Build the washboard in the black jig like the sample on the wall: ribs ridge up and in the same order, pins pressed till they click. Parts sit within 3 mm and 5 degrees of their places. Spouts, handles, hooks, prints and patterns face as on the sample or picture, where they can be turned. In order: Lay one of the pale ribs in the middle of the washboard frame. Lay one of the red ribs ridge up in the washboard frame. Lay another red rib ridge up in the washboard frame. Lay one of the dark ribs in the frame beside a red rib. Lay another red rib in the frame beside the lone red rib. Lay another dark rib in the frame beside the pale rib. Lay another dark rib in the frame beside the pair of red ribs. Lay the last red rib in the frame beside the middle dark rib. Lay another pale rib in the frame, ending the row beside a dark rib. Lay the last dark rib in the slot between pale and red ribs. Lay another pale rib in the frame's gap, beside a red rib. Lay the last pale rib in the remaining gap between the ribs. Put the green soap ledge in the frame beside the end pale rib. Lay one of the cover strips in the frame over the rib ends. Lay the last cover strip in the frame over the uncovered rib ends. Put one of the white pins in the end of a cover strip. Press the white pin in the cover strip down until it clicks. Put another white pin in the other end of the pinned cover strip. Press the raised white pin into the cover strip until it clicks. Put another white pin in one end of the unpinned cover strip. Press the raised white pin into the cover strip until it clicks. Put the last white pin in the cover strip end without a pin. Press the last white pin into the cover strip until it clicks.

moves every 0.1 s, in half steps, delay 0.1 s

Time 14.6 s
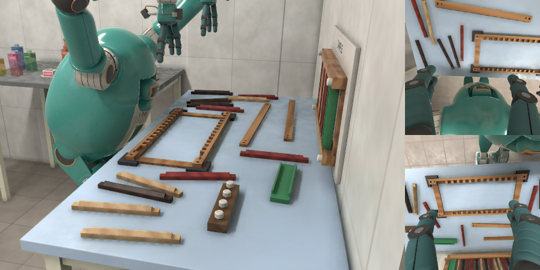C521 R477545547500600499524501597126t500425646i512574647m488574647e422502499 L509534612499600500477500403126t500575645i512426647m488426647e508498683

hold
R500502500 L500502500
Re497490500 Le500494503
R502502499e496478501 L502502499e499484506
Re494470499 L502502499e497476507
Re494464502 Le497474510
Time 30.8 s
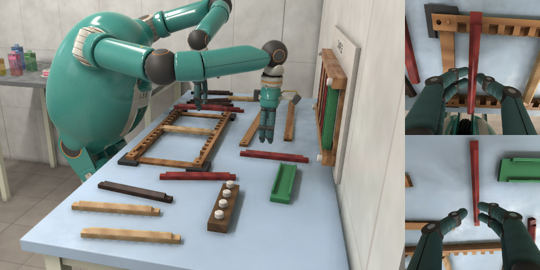C521 R551598509499600499475499403018t500482645i512517647m488517647e478546502 L501599590503600500477501403011t500515645i512486646m488486646e521514657

R513518491 L498516497
R506514498 L499512498
R501510502 L500508500
hold
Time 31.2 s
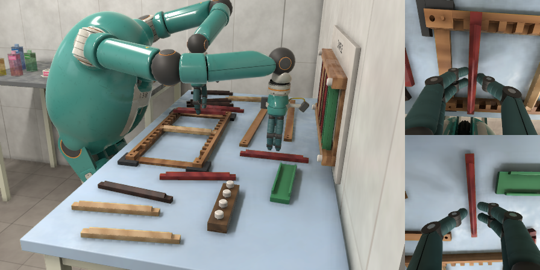C521 R555602506500600500475499403018t500482645i512517647m488517647e481547506 L501602589503600500477501403011t500515645i512486646m488486646e522516656

hold
hold
R502516499500502500500t500496500i500504500m500504500 L500506500502502499500
R503530498 L497510500503502498500
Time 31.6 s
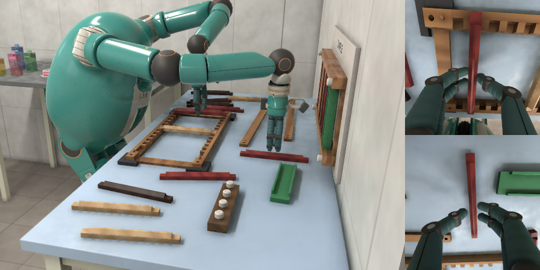C521 R555603506500600499475499403018t500482645i512517647m488517647e481548505 L501603590503600500477501403011t500515645i512486646m488486646e522517656

R502532499 L497510500
R500524500 L497506500
R501518502 L496504501
R501512502 L496504501501500502500
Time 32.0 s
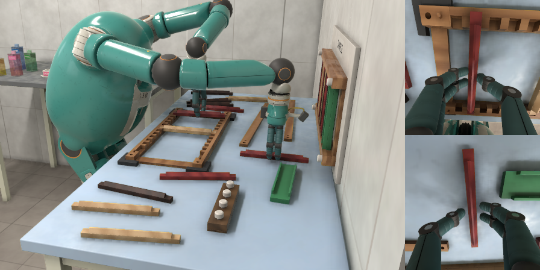C521 R555609506500600499475499403025t500478645i512521647m488521647e481550506 L500605589504600501476502403011t500515645i512486646m488486646e522517654

L498506501501500504500
L501508502501500504500
L503510500501500504500
L502512499
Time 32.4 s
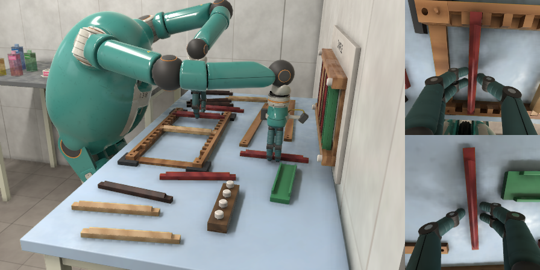C521 R556610506500600499475499403025t500478645i512521647m488521646e481551506 L500606590501600502476502403011t500515645i512486646m488486646e522519654

L502508499501500502500
Rm500501500
Ri500501500
hold
Rt500504500i500496500m500496500 Lt500493498i500506498m500507498
Lt500498499i500502499m500502499
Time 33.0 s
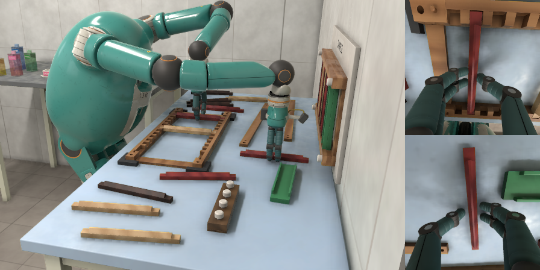C521 R556610506500600499475499403026t500478645i512521646m488521646e481551506 L500608590500600502476502403011t500515645i512486646m488486646e522520654

Rt500505500i500495500m500496500 Lt500501500i500499500m500499500
Rt500505500i500495500m500495500 Lt500502500i500498500m500498500
Rt500505500i500495500 Li500498500m500498500
Rt500505500i500495500m500495500
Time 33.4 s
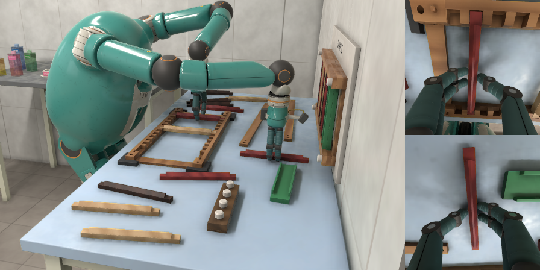C521 R556610506500600499475499403016t500483645i512516646m488517646e481551506 L500608590500600502476502403014t500517645i512485647m488485647e522520654

Rt500501500i500499500m500499500
Rt500504498i500497499m500497499 Lm500499500
Rt500509496i500494497m500494497
Rt500511495i500492497m500492497 Lt500501500
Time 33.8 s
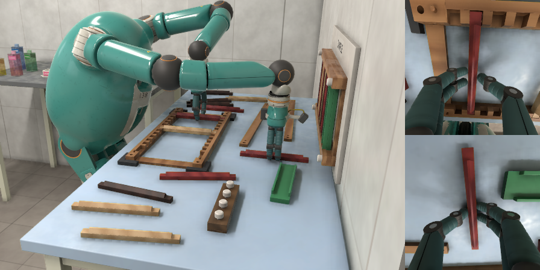C521 R556610506500600499475499403013t500485646i512514647m488515647e481551506 L500608590500600502476502403016t500517645i512484647m488484647e522520654

R500500500
R500494500i500492497 L500494500
R500486500t500510496m500492497 L500484500
R498470501 L500470503
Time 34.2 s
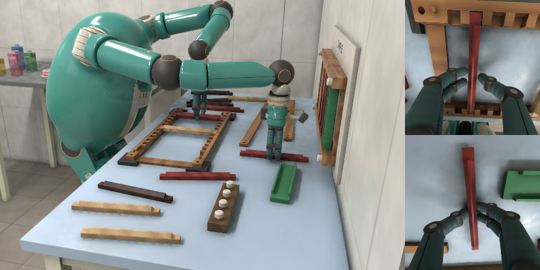C521 R555609506500600499475499403011t500486645i512514646m488514646e481551506 L500607590500600502476502403017t500518646i512484647m488483647e522520654

R495458503 L499462508
R478452511 L503460532500498500500
R459454519 L509464562e498466567
R447468525 L513476584498496501500
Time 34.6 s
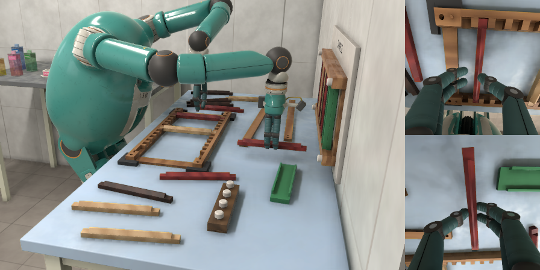C521 R552600507500600499475499403011t500486645i512514646m488514646e479547503 L501599595500600502477502403017t500518646i512484647m488483647e522515659

R439480528500500500500 L515490597500496500500
R435490529 L515498602500496500500
R433498530500498500500 L514500600500496500500
R434502532 L514502600500494500500e473498604
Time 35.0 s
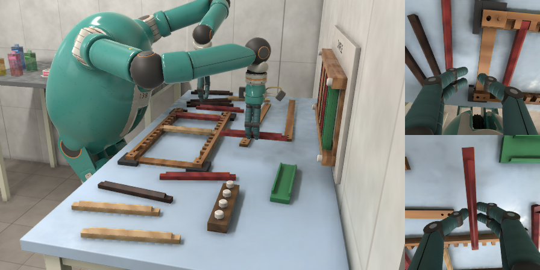C521 R539596514501600499475499403011t500486645i512514646m488514646e469547493 L504596616500600501480501402017t500518646i512484647m488483647e521512681

R434500532500500500500 L515500602e463496607
R434500532 L514500603501496502500e456504607
R434500532502500499500 L514502603501496502500e444510605
R433502530 L514502600500496500500e435508602
